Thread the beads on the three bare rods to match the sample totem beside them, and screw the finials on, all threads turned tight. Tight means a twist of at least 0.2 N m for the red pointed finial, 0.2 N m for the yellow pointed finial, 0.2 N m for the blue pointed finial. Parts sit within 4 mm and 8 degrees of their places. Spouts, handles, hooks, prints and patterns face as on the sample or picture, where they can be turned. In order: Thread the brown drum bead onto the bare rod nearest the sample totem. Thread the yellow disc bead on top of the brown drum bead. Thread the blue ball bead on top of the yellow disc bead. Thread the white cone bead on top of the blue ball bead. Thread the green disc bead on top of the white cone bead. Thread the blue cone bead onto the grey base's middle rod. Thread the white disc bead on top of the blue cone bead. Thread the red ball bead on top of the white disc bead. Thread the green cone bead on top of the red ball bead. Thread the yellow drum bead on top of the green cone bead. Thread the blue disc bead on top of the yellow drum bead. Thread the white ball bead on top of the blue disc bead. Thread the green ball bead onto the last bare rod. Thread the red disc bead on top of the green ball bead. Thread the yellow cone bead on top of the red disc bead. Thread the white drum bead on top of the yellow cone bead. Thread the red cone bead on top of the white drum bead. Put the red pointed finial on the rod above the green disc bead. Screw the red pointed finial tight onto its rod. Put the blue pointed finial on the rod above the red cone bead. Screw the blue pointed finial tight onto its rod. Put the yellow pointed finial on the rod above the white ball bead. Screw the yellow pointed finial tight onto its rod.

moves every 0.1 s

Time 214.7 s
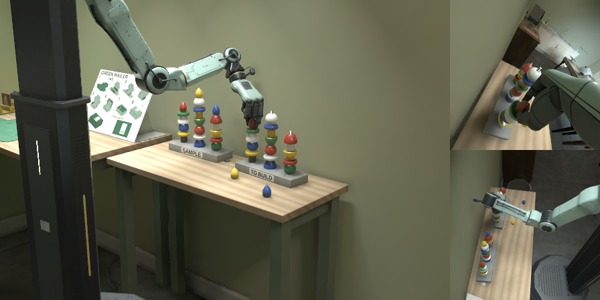C517 R530637805501600500553500415012t518534648i521576650m508554576r487551567e440590779

R500500501499499501500t506524493i504476492
R500500502499498501500t503511497i502489497
R500500502500497501500t499500500i500501500
R500500501500497500500t500499500
R500500501500497500500t500499500
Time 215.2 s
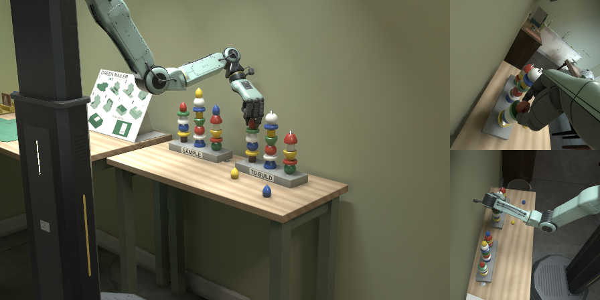C517 R530637805500600500556499417015t518533648i520579650m508554576r487551567e440590779

R500500500500495500500t500499500i500499500
R500500500500486500500t500498500i500500499
R500501500500475500500t500494500i499504500m500500502r500499502
R500500500500468500500t501493500i499508499r500498506
R499500499500465500500t501495500i499507500m500498509r500499506
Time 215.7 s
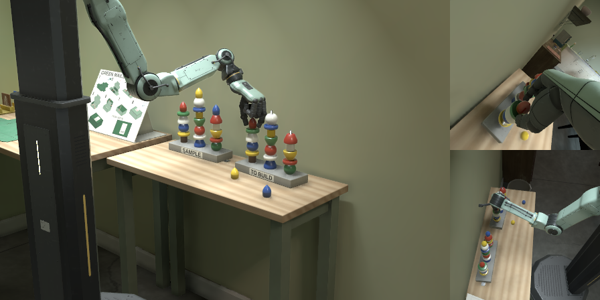C517 R530637806500600499585500447024t519526648i520585650m508554577r487550571e433595773

R500500499500464500500i500503500m500498509r500499507
R500500500501465500500m500499509r500499506
R500500500501466500500m500500506r500499505
R500500499501467500500m500500503
R500500499501468500500m500501502
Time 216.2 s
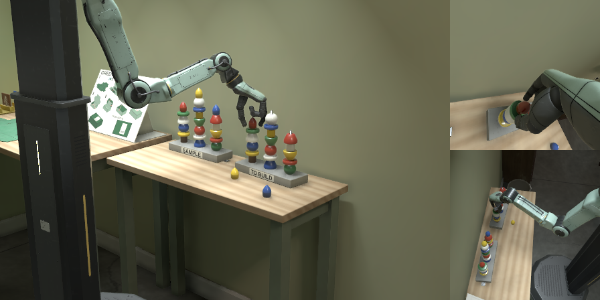C517 R530637806500600499599500510025t519525648i520587650m508552589r487549579e425599763

R500500500500469500500r500500501
R500501500500469500500
R501501500501469500500
R501500500501469500500
R500500500501468501500
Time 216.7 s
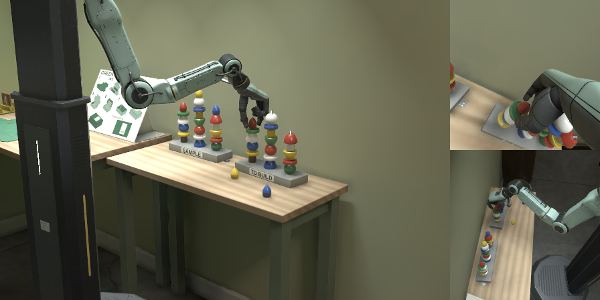C517 R530637806501600499576500565025t519525648i520587650m508553589r487549580e429599759

R500500499500467501500
R500500499500466500500
R500500500500464501500
R500500500500463501500
R500500500500462501500
